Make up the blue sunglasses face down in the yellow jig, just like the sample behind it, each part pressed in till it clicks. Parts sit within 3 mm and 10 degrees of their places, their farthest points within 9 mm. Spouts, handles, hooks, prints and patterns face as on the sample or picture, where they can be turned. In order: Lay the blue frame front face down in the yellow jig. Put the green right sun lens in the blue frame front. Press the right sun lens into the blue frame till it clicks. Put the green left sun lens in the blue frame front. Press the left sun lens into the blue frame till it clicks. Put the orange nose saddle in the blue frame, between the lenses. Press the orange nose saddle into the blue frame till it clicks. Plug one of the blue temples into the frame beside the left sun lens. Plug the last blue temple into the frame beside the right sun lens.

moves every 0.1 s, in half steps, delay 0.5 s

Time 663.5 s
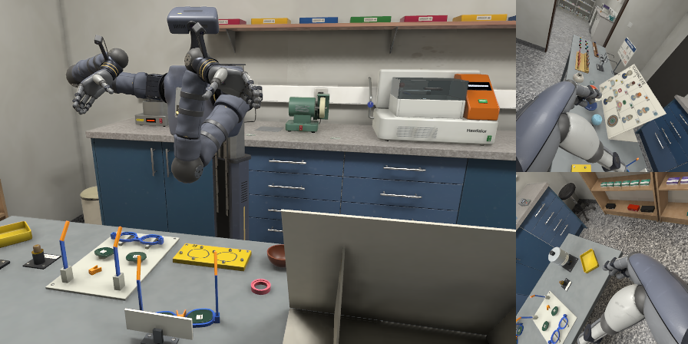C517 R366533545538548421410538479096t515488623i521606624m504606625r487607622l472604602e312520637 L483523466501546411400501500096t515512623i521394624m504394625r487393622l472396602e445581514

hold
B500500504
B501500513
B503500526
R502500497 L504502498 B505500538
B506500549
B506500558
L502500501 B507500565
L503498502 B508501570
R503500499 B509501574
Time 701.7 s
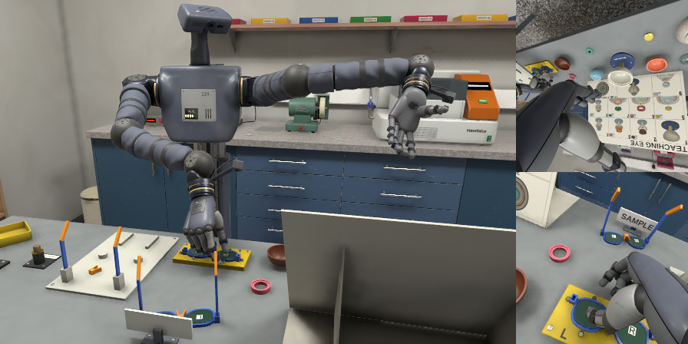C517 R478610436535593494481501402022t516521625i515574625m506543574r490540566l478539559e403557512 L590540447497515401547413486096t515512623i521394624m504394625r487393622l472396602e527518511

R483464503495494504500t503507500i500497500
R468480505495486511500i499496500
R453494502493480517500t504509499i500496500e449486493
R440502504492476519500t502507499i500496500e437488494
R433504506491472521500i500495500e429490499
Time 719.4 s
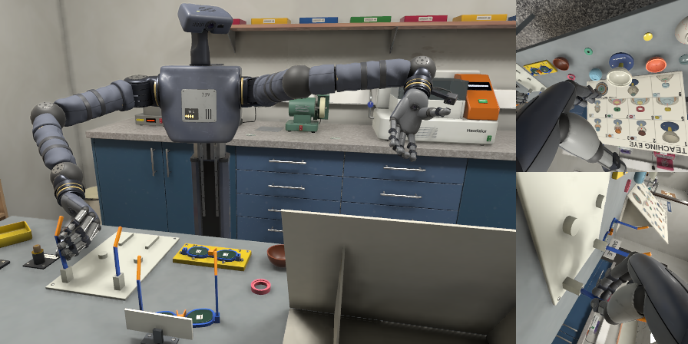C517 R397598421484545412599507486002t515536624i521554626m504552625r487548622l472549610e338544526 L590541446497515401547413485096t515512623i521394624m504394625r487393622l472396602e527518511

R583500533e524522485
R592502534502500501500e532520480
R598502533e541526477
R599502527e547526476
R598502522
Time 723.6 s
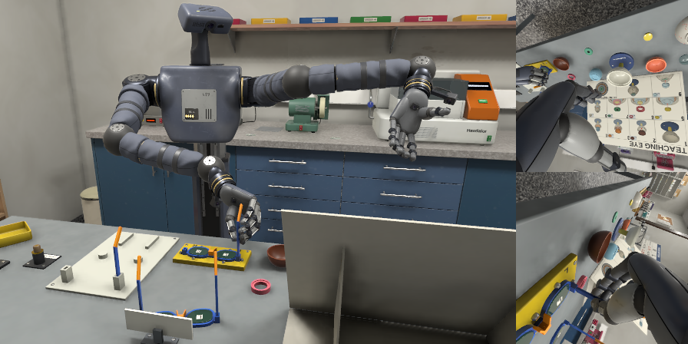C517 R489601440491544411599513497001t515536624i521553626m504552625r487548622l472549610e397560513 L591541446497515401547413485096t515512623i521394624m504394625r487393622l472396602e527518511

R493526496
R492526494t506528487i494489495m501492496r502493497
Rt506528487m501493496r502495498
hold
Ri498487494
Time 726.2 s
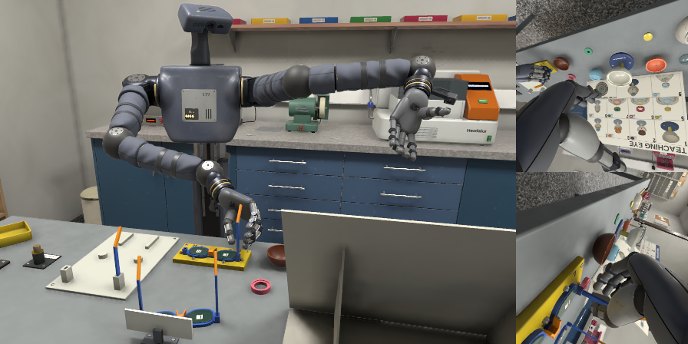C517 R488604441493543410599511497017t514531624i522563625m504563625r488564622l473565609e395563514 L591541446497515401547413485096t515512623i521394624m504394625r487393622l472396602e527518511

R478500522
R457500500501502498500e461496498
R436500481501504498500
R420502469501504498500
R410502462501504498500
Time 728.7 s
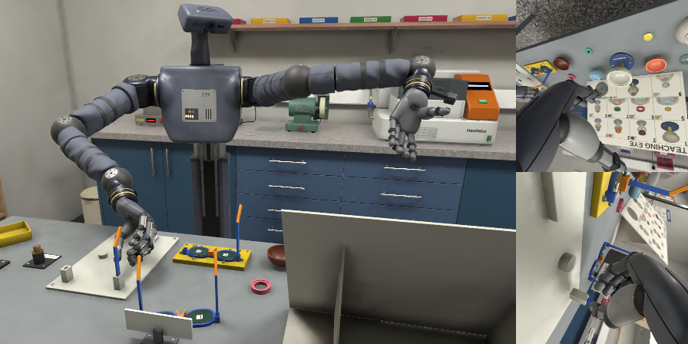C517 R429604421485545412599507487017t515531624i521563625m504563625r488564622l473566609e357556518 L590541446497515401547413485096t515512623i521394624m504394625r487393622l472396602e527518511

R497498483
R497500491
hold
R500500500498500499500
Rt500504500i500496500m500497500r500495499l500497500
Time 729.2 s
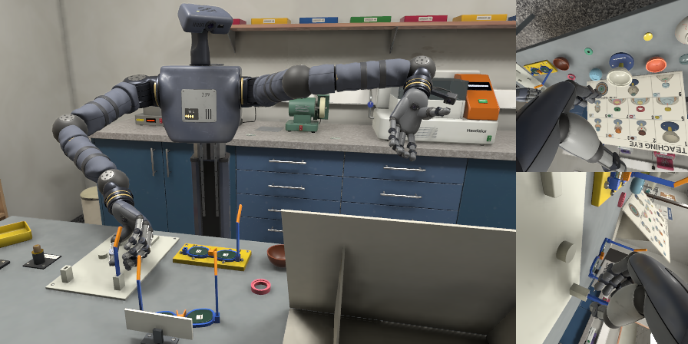C517 R428604416485545412599507487017t515531624i521563625m504563625r488564622l473566609e360553516 L591541446497515401547413485096t515512623i521394624m504394625r487393622l472396602e527518511

Rt500505500m500496500r500494499l500496500
Ri500495500m500496500r500494500l500496500
Rt500504500i500495500m500496500r500495500l500496500
Rt500504500i500495500m500496500r500495500l500496500
Rt500504500i500495500m500496500r500495500l500496500
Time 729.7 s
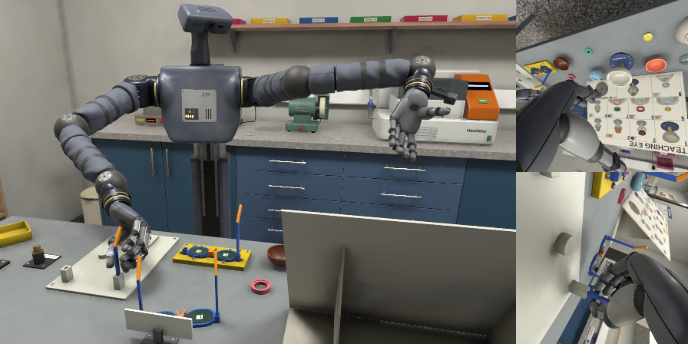C517 R427604415485545412599507487016t515531624i521562625m504563625r488563622l473565609e360554515 L590541446497515401547413485096t515512623i521394624m504394625r487393622l472396602e527518511

Rt500504500i500497500m500495500r500496500l500496500
Rt500499500i500500499m500495500l500496500
Rt500502499i500497499m500501500r500497500l500494500
Rt501505499i499496499m500501500r500497500
R500498500t501506499
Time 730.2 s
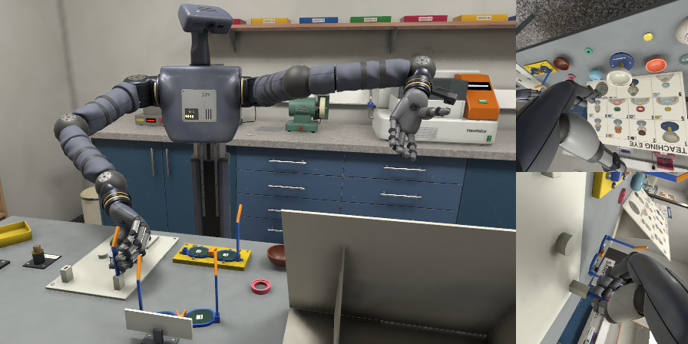C517 R427604415485545412599507487003t515537624i521556626m504556625r488554622l472558609e360554515 L591541446497515401547413485096t515512623i521394624m504394625r487393622l472396602e527518511

R499492502r500499499
R499482502t500504499r500498499
R500466500
R502454501r500499499
R506454506
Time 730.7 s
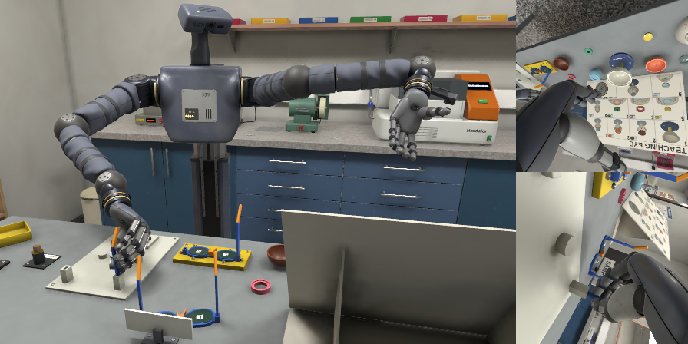C517 R428604415485545412599507487002t515538625i521555626m504555625r488551622l472551609e360554515 L591541446497515401547413485096t515512623i521394624m504394625r487393622l472396602e527518511

R510464514
R523480527
R536494540502502501500e499504502
R549502554502502501500e501510503
R558502565e506522502
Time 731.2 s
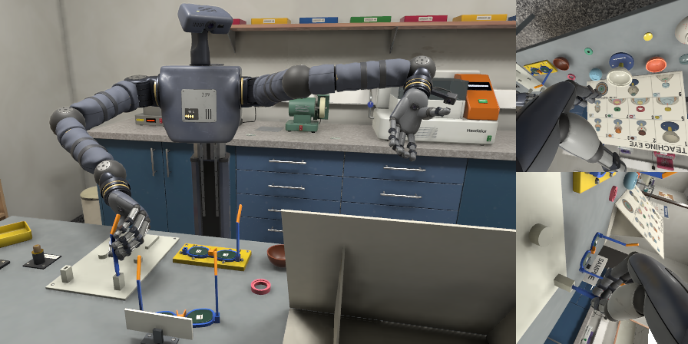C517 R428594416485544412599507487002t515538625i521555626m504555625r487550621l472551609e358547515 L591541446497515401547413485096t515512623i521394624m504394625r487393622l472396602e527518511

R561502571501502498500
R561502571
R558502565
R552502559502500501500r500501500
R541506546
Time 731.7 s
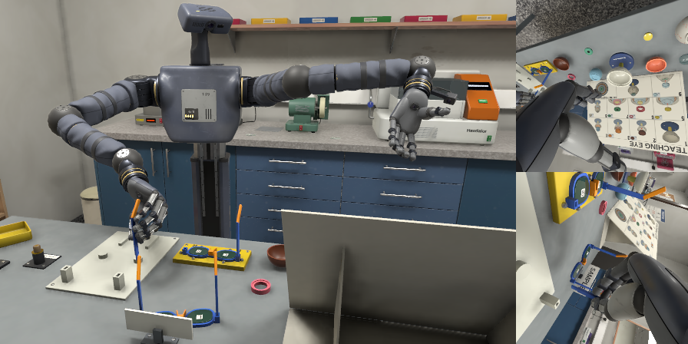C517 R439593428484545412599507486002t515538625i521555626m504555625r487550621l472551609e358549515 L591541446497515401547413485096t515512623i521394624m504394625r487393622l472396602e527518511

R527510532
R515514517
R504516508
R501510503t499504499
hold
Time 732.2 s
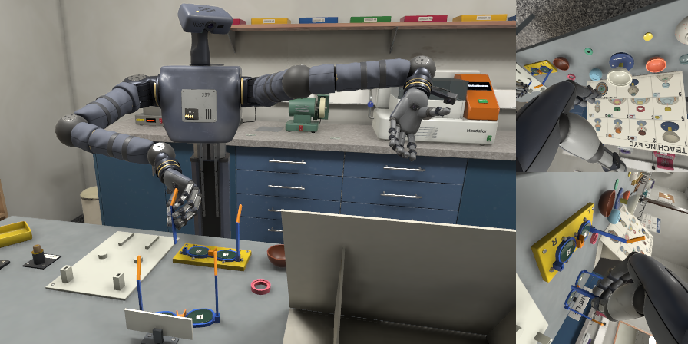C517 R453593445483546413599507485002t515538625i521555626m504555625r487551621l472551609e363555515 L591541446497515401547413485096t515512623i521394624m504394625r487393622l472396602e527518511

hold
R500502500503496499500
R500504500503492499500
R498504499502490501500
R497504501503490502500
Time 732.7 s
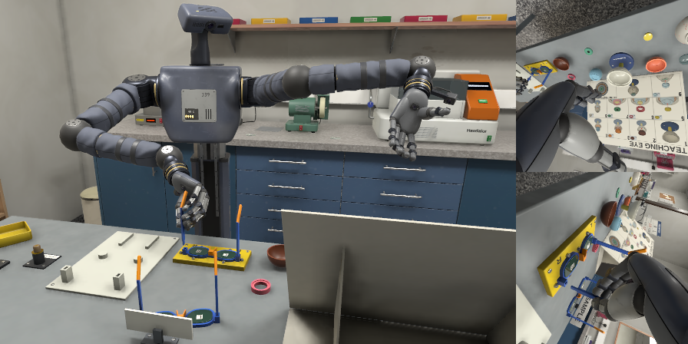C517 R455596447483546413599507485002t514538625i521555626m504555625r487552622l472551609e364557515 L590541446497515401547413485096t515512623i521394624m504394625r487393622l472396602e527518511

R500506500503494499500
R502510501
R502514501500498500500
R500512500
R500512500
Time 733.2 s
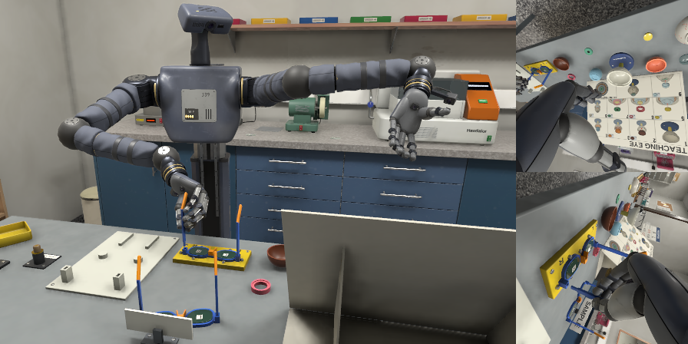C517 R455597447489548413599508492002t514538625i521555626m504555625r487552622l472551609e363555515 L590541446497515401547413485096t515512623i521394624m504394625r487393622l472396602e527518511

R500510500
R499506502
Rt501504498
hold
R500500500
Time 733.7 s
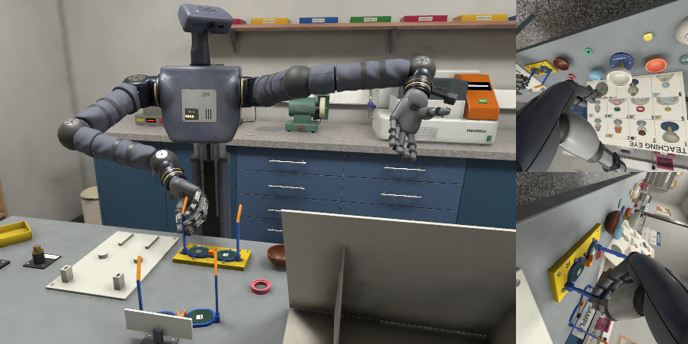C517 R456600447491548413599508494002t514538625i521555626m504555625r487552622l472551609e363557516 L590541446497515401547413485096t515512623i521394624m504394625r487393622l472396602e527518511

R500502500t500506498m500499499
R500506500t501511497i500494498m500498499r501499500
R501510498t501514495i500492497m500497498
R501516498501500503500t502515495i500491497r500498499
R501520498t503518493i499490496m501497498
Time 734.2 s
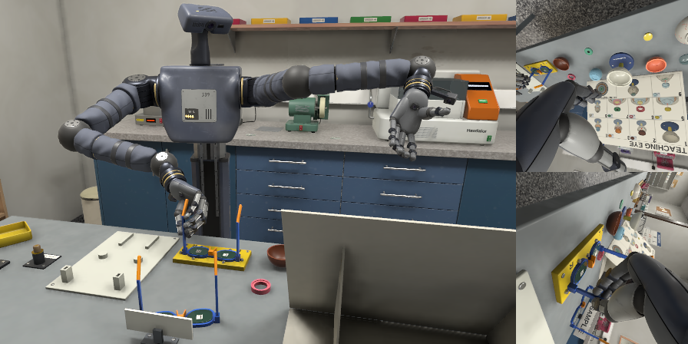C517 R456601447491548413600508494002t514538624i521555626m504555625r487552621l472551609e363558516 L591541446497515401547413485096t515512623i521394624m504394625r487393622l472396602e527518511

R499524497t504521491i499489495m501496498r500498499e506502499
R501526496503502502500t505524490i499488495r501498499e506502499
R501524496t507527488i500487494m500495498r501497499
Rt507529486i499485493m500494497
Rt508529487
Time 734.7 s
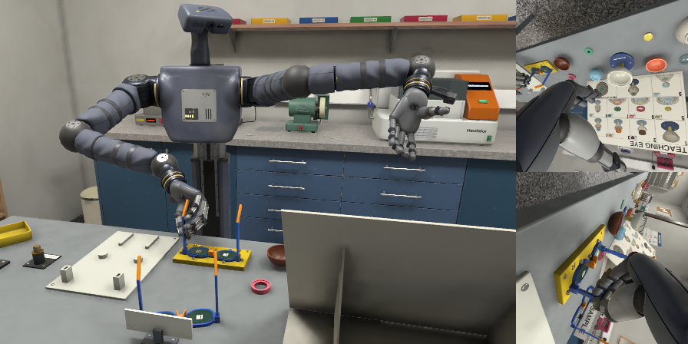C517 R456602447490548413599508494000t513539624i521553626m504553624r487551621l472551609e363559516 L590541446497515401547413485096t515512623i521394624m504394625r487393622l472396602e527518511

hold
Ri502490496
hold
R501512496
R501512498502500501500
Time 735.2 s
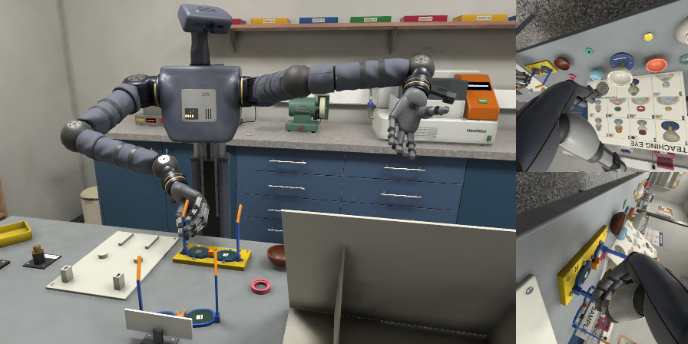C517 R456604447489548413599509493000t508539623i517548623m504553624r488551621l472551609e364559516 L590541446497515401547413485096t515512623i521394624m504394625r487393622l472396602e527518511

R503510499
R503508502t508523491i501492496m501496498
Rt503508498i500497499m500499499r500499500
Rt500499500i500501500m500501500r500501500l500501500
Rt500498500i499502500m500502500r500502500l500503500
R503506499t501498500i499505500m500503500r500504500l500504500
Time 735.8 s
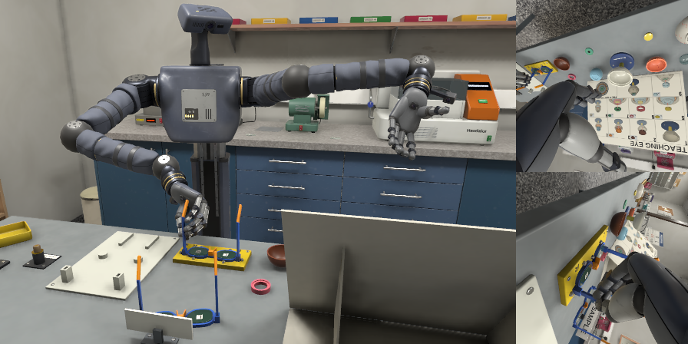C517 R456604447489548413599509493000t508539624i519548624m504553624r488551621l472551609e364559516 L590541446497515401547413485096t515512623i521394624m504394625r487393622l472396602e527518511

Rt501497499i499505500m500505500r500505500l500505500
Rt505495500i500510501m500507501r500508500l500509500
Rt507495500i502509502r500508500l500509500
Rt506497501i502507502r500506500l500508500
Rt503500500i502504500m500502500
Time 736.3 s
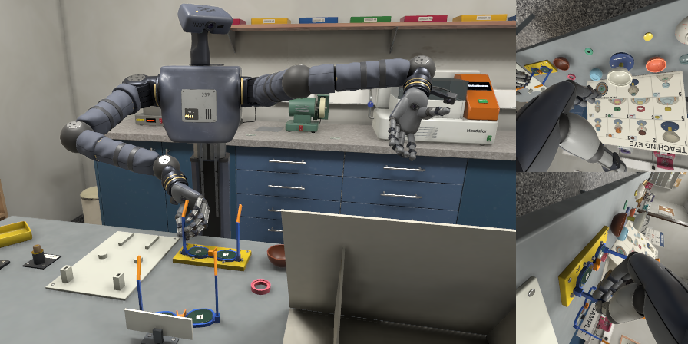C517 R456605448489548413599509493002t507535624i519549624m504554624r488552622l472553609e364559516 L591541446497515401547413485096t515512623i521394624m504394625r487393622l472396602e527518511

R499500502t501501500i501502500m500501500
R501498510t501501500
R503498521
R508498539
R510496557
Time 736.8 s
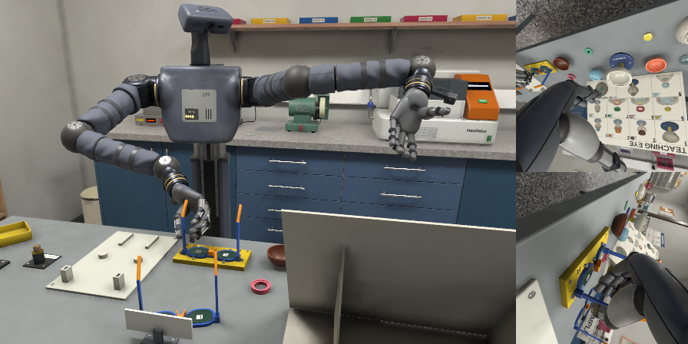C517 R456605448489548413599509493017t514530624i520561625m504562625r488562622l472564609e364559516 L591541446497515401547413485096t515512623i521394624m504394625r487393622l472396602e527518511

R508490568
R500482569t500496500i500505500m500505500r500505500l500504500
R486472561t500487500i500513500m500513500r500513500l500513500e477492506
R476468547t500487500i500513500m500513500r500513500e470484506
R479474529r500509500l501509500e475486505
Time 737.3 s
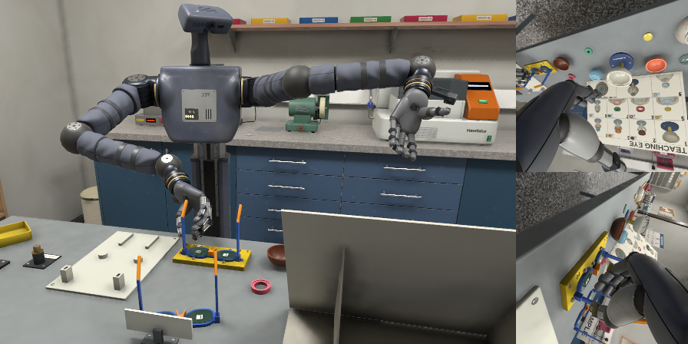C517 R458604456489548413599509493017t515531624i521563625m504563625r488563622l472565609e363561517 L591541446497515401547413485096t515512623i521394624m504394625r487393622l472396602e527518511

R486482514e483490503
R494492506e492496502
Re497500501
hold
hold
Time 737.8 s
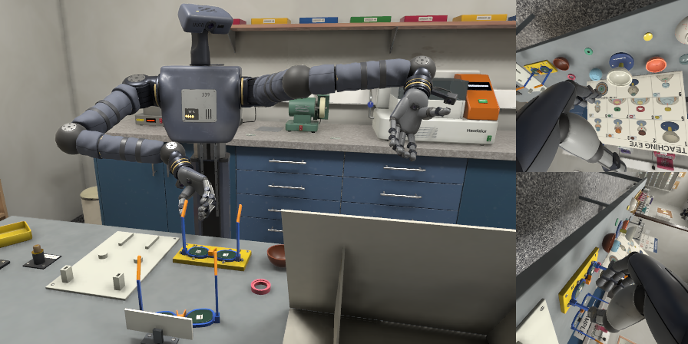C517 R455598470490548413599509493041t515519624i521575625m504575625r488575622l472577609e357560519 L590541446497515401547413485096t515512623i521394624m504394625r487393622l472396602e527518511

hold
hold
hold
hold
hold
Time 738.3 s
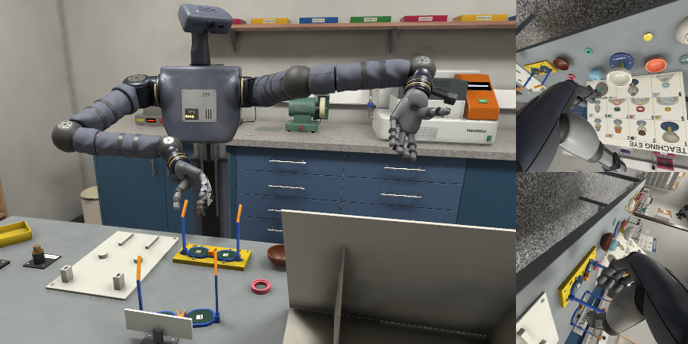C517 R453596471489548413599509493044t515517624i521577625m504577625r488577622l473580609e356559519 L591541446497515401547413485096t515512623i521394624m504394625r487393622l472396602e527518511

hold
hold
hold
hold
hold
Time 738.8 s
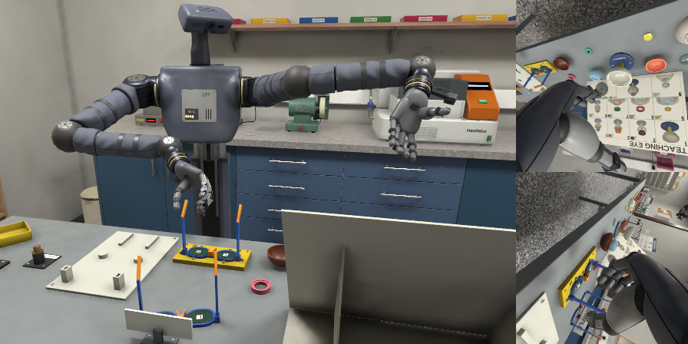C517 R453596471489548413599509493044t515517624i521577625m504577625r488577622l473580609e356559519 L591541446497515401547413485096t515512623i521394624m504394625r487393622l472396602e527518511

done
